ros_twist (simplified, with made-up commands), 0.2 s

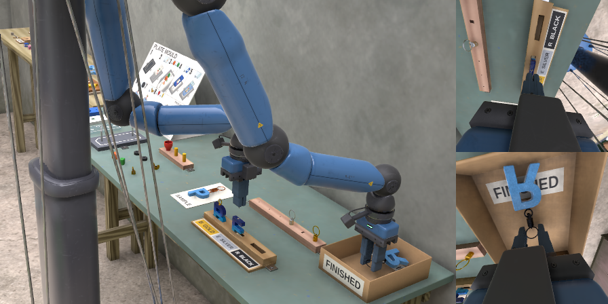R 516 -350 33, 0 0 -100, -1 -100 0, 26. L 321 -57 120, 0 0 -100, -100 2 0, 2. Base. Camera -550 -1222 860, 53 75 -38, 83 -56 5

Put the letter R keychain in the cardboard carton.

right_twist: {linear: {x: -0.004, y: 0.000, z: -0.055}, angular: {x: -0.01, y: -0.01, z: 0.00}}
right_gripper: {position: 0.025}
left_twist: {linear: {x: 0.000, y: 0.000, z: 0.000}, angular: {x: 0.00, y: 0.00, z: 0.00}}
left_gripper: {position: 0.000}
cmd_vel: {linear: {x: 0.000, y: 0.000}, angular: {z: 0.00}}
